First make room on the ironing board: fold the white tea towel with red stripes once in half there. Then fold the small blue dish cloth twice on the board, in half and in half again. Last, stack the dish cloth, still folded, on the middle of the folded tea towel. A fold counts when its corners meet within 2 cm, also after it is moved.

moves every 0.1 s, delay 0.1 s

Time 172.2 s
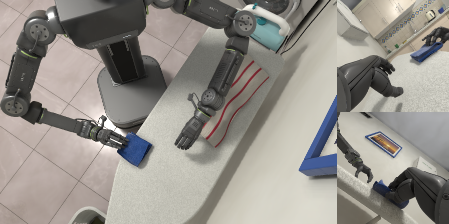C574 R454776296591517463516401494005t513526605i518544606m504544606r489542603l476572592e354747330 L509768297464585461545553572046t513490604i518432605m503432605r490431602l477429592e563726396

hold
hold
hold
hold
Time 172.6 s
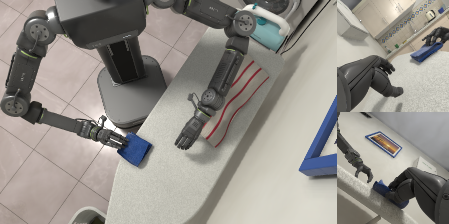C574 R454776296591517463516402494005t513526605i518544606m504544606r489542603l476572592e354747330 L509768297464585461545553572046t513490604i518432605m503432605r490431602l477429592e563726396

hold
hold
hold
hold
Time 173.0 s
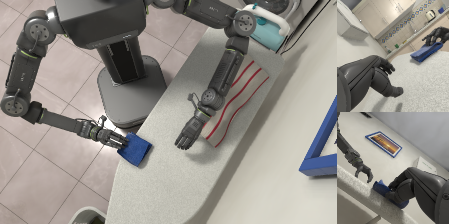C574 R454776296591517463516402494005t513526605i518544606m504544606r489542603l476572592e354747330 L509768297464585461545553572046t513490604i518432605m503432605r490431602l477429592e563726396

hold
R500496501501500501500
R500491500501500502500
R501486500502500503500
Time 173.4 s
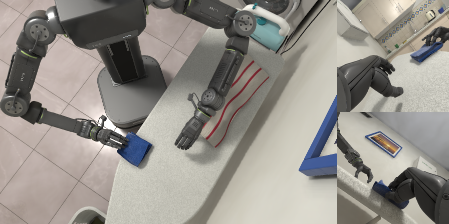C574 R454775296591518463517402494005t513526605i519544606m504544606r489542603l476572592e353746330 L509768296464585461545553572046t513490604i518432605m503432605r490431602l477429592e563726396

R501483500502500504500
R502481500502500505500
R503479500502500506500
R506476499503499507500
